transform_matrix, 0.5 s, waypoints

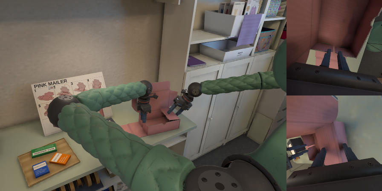R 798 -166 75, 23 49 -84, -5 -86 -51, 55. L 816 32 71, -2 0 -100, -100 5 2, 22. Base. Camera -66 473 782, 78 -39 -49, -42 -91 4
right matrix: 0.971 -0.050 0.234 0.798 -0.162 -0.856 0.490 -0.166 0.176 -0.514 -0.839 0.075; gripper: 0.055
left matrix: -0.054 -0.998 -0.023 0.816 -0.999 0.054 0.002 0.032 -0.001 0.023 -1.000 0.071; gripper: 0.022
base: 0.000 0.000 0.000

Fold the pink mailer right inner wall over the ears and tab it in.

right matrix: 0.975 -0.056 0.213 0.798 -0.095 -0.979 0.178 -0.166 0.199 -0.194 -0.961 0.051; gripper: 0.040
left matrix: -0.053 -0.998 -0.028 0.815 -0.999 0.053 0.001 0.033 0.001 0.028 -1.000 0.063; gripper: 0.023
